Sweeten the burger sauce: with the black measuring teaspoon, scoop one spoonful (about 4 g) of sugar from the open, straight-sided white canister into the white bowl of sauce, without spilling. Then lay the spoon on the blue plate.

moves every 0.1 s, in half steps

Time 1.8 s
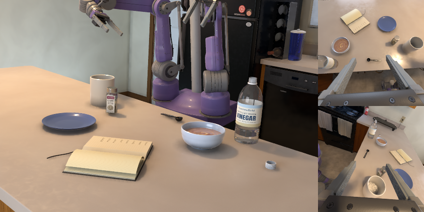C516 R454557731561546436438477425080e505530824 L535538673455581461429494570080e569531787

hold
R507502495
R516504487502502499500
R531512471
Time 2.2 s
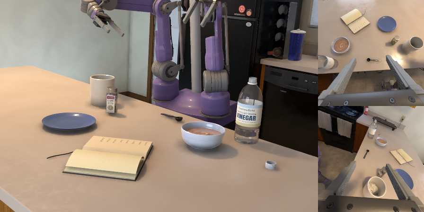C516 R456557729561546436438478425080e505530825 L535538673455581461429494570080e569531787

R546524461504504498500
R559536449506506498500
R565546444506506498500
R569554442506506498500
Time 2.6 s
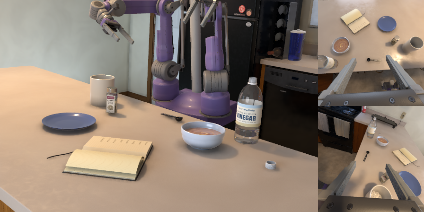C516 R469566718560547435435482427080e509530827 L535538673455581461429494570080e569531787

R569556442506508498500
R567558443507508497500
R565560444507508497492
R564562442507510497500
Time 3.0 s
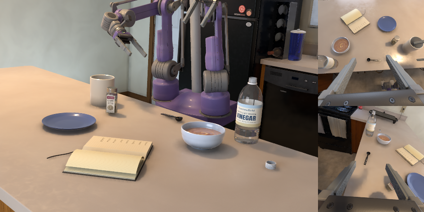C516 R484579705557549434430487430080e509529829 L535538673455581461429494570080e569531787

R564564442507510497484
R563564445507508497500
R562566446507508497492
R560568446507508497500
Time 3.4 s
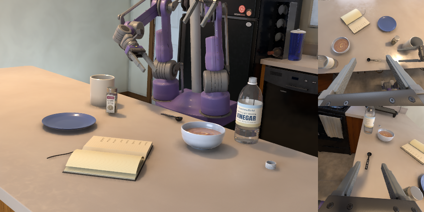C516 R497593693554551433425493434056e506530825 L535538673455581461429494570080e569531787

R559568449507508497491
R557572450507508497500
R554576449506508498500
R548574454506506498500
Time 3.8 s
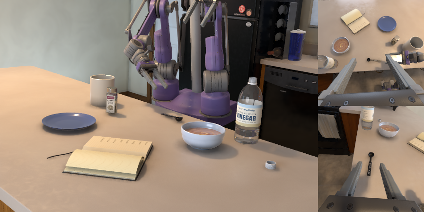C516 R510608682552553433422497438047e503532816 L535538673455581461429494570080e569531787

R540568461506506498500
R527556471
R516542480503502501500
R509524490503502501500
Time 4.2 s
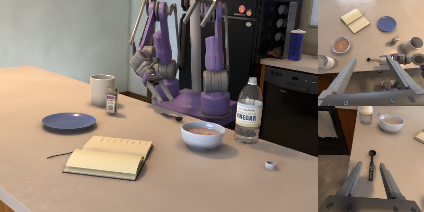C516 R515619677550555433420499440047e502535806 L535538673455581461429494570080e569531787

hold
hold
hold
hold
R504506494
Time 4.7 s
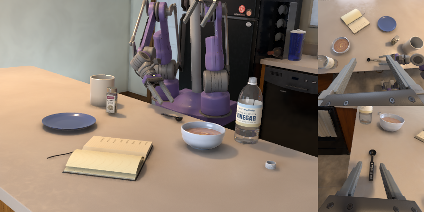C516 R515620677550555433420500440047e502535805 L535538673455581461429494570080e569531787

R509514485
R515524474
R519532468500500500486
R516536471
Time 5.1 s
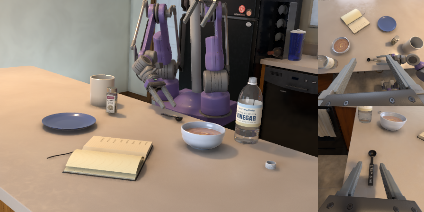C516 R518624672550555433420500440047e501538799 L535538673455581461429494570080e569531787

R508536479500502500479
R504530490
R502522495500500500500
hold
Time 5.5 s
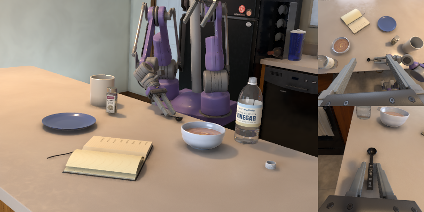C516 R519631669550555433419500441026e501541794 L535538673455580461429494570080e569531787

hold
hold
R501500502500500500474
hold
R500500500
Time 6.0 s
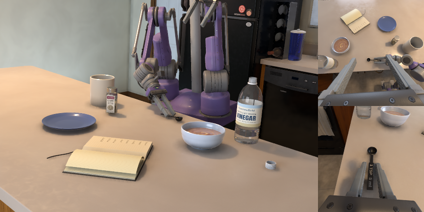C516 R519631669550555433420500441018e501541793 L535538673455581461429494570080e569531787

hold
hold
hold
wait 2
R500486500
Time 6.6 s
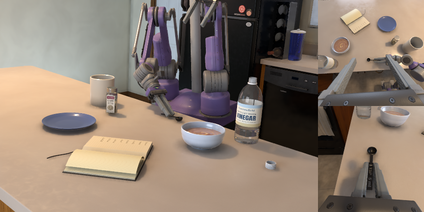C516 R519631669550555433420500441014e501541793 L535538673455581461429494570080e569531787

R498468501503500501500
R493444505505500502500
R487424510506502504500
R471412519506502504500
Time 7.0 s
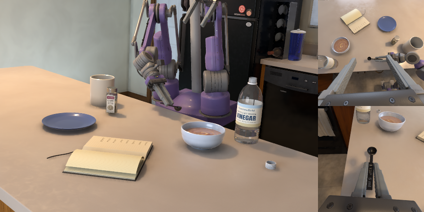C516 R517618670548559435419500441014e502537800 L535538673455581461429494570080e569531787

R455410528506502504500
R435422536507502506500
R423436544508502508500
R415450549509502507500
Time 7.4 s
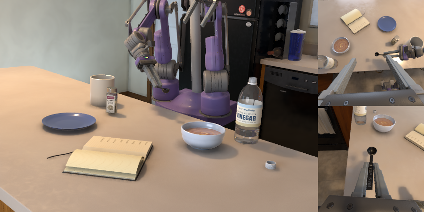C516 R503602679544564438418500442014e503533812 L535538673455580461429494570080e569531787

R410462554509504507500
R406470555509504507500
R406476555509502507500
R405478553509502507500
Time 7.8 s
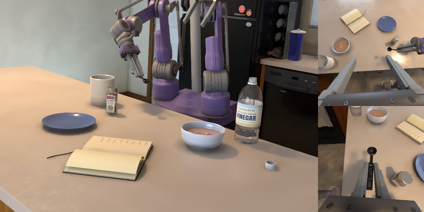C516 R483596690540571441417500444014e503531818 L535538673455580461429494570080e569531787

R404480556511502506500
R402484557511502506500
R402486557509502507500
R402488555509504507500
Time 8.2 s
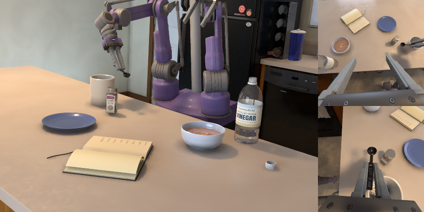C516 R462592703535576446416500445014e502531819 L535538673455580461429494570080e569531787

R404492556509502507500
R411498551509502507500
R421504544509502505500
R442510533
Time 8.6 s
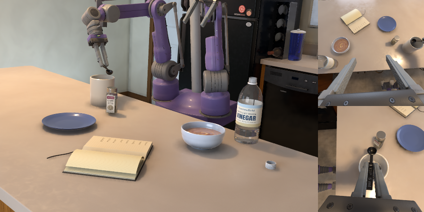C516 R444592713532581450415500447014e498532817 L535538673455580461429494570080e569531787

R464510522503500503500
R482506510
hold
hold
hold
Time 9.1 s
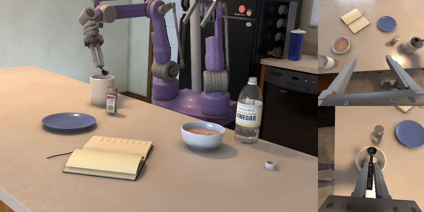C516 R440593715531582451415500447014e497533816 L535538673455580461429494570080e569531787

R500506500503500503500
R500510500509500505500
R500516500515500509500
R499522498521502513500
